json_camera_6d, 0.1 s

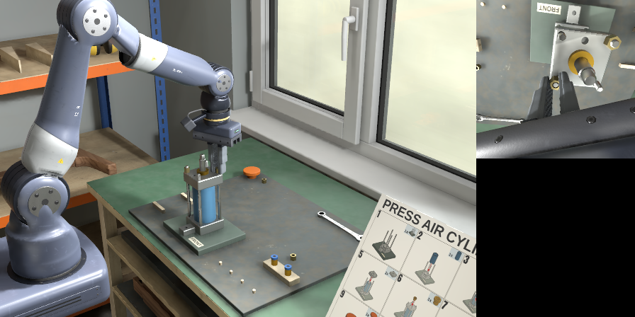R -49 22 1512, 2 91 41, -85 -20 49, 12. Base. Camera 826, -2 -92 -40
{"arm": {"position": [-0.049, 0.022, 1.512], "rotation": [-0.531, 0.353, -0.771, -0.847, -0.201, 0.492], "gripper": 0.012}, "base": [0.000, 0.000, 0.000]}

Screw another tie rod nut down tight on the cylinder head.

{"arm": {"position": [-0.049, 0.022, 1.512], "rotation": [-0.877, 0.210, -0.432, -0.480, -0.346, 0.806], "gripper": 0.000}, "base": [0.000, 0.000, 0.000]}
